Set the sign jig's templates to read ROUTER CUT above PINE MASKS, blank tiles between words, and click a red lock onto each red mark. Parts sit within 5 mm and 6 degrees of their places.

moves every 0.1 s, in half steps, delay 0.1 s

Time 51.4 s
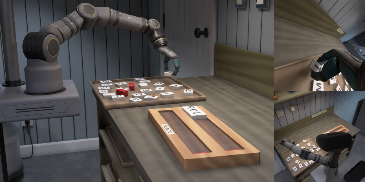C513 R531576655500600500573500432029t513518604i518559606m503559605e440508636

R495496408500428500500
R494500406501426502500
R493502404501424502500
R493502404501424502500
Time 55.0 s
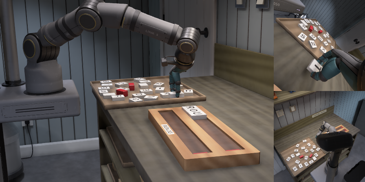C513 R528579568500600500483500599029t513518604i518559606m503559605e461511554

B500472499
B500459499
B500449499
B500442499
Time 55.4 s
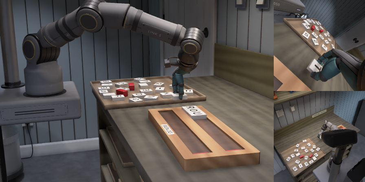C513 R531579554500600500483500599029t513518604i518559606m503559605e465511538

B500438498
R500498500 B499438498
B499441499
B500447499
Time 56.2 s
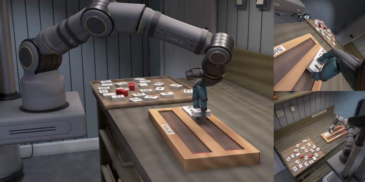C513 R541579510500600500484500599029t513518604i518559606m503559605e474511497

hold
R501510506 B500500500
R504520505500498500500
R504522505
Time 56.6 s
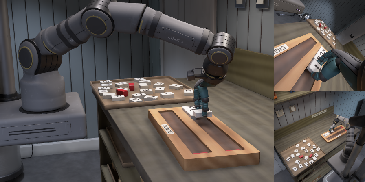C513 R541580510500600500484500599029t513518604i518559606m503559605e475512497

R504518505
R501514502
R500514500t501510498i500492498m500496499
R500510500t500504500i500497500m500499500
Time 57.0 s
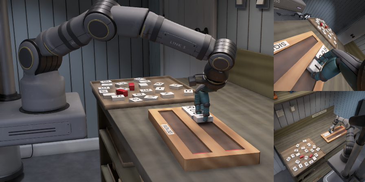C513 R541583510500600500483500599029t513518604i518559606m503559605e476513497

R500506500t500499500i500501500m500501500
Rt500499500i500502500
Rt500499500i500502500m500502500
Rt500498500i500502500m500503500
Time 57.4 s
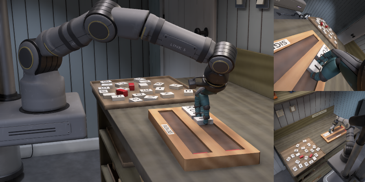C513 R541584510500600500483500599032t513515605i518561606m503561605e476514496

Rt500496500i500505500m500505500
Rt500497500
Rt500499500m500504500
R499496503m500504500
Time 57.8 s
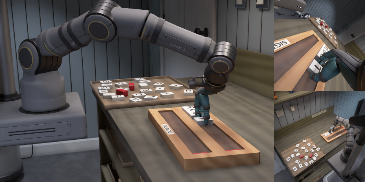C513 R541584510500600500483500599039t512512605i518565606m503564605e476514496

R499488503
R496478506500498500500m500503500
R493470510500496500500m500501500
R484466527500490500500m500499500
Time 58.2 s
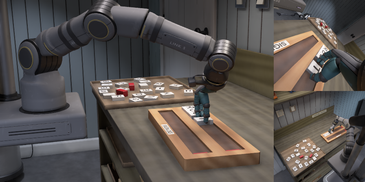C513 R541582511500600500482500598041t512513605i518566606m503567605e475512497

R467466553500482500500m500498500
R448470583500472500500t500495500i500505499m500504500
R433478608500462500500t500493500i500507499m500507500
R422488624500456500500m500506500
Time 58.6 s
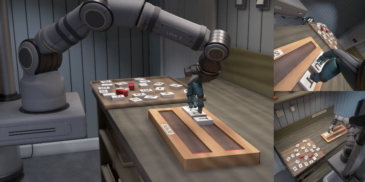C513 R535576521500600500471500596045t512511605i518568605m503568605e471503500

R417496630501452502500
R416498633501452502500
R416498633501452502500
R416498633500452500500
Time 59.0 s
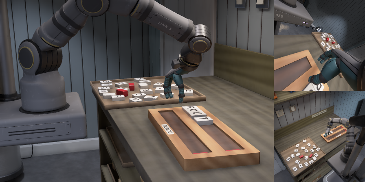C513 R520575544500600500445500583054t512506605i518573605m503573605e469495508

R415500631500452500500
R415500631500452500500
R415500631501452502500
R418498632501454502500
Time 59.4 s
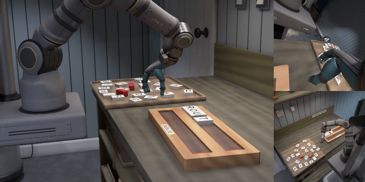C513 R505576568500600499423501563054t512506605i518573605m503573605e470493517

R417498630501454502500
R417498630503452501500
R417498630502452499500
R418500632502452499500
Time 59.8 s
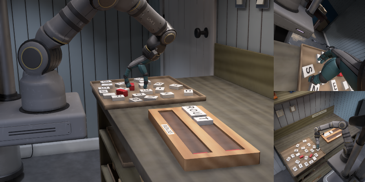C513 R491575591500600500408500538054t512506605i518573605m503573605e474496530

R416500633500454500500
R415506631500454500500
R415512631502454499500
R419518625502454499500
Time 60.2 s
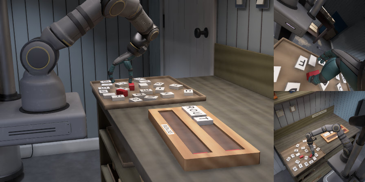C513 R476576615500600499401500510054t512506605i518573605m503573605e476504550

R424522618502458499500
R438524595500466500500
R457520566500476500500
R475512536503486501500
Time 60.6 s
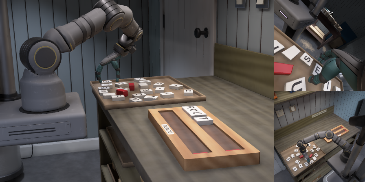C513 R463580635500600499401500486054t512506605i518573605m503573605e470516570

R490504516
hold
hold
R501498497500500500500
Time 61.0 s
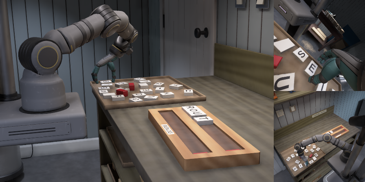C513 R461581638500600500402500481054t512506605i518573605m503573605e469517572

R501498497
hold
R501504497
R500512496500498500500
R500520496
R500524496
